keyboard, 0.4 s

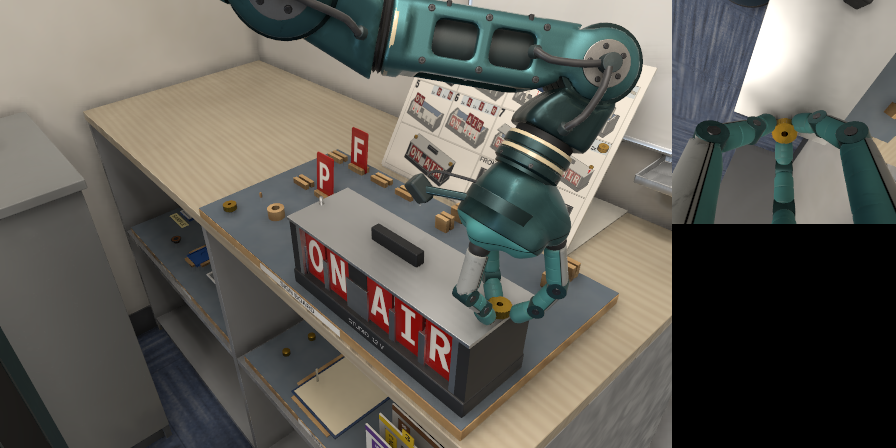R 145 402 421, 0 100 0, 84 0 55, 19, tips 0 -18 151, 16 9 152, -16 9 152. Base. Camera 555, -3 57 82, 100 6 0

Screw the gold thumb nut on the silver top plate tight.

> w1 q15 z5 thumb 0 -8 2 index 11 6 4 middle -11 6 4
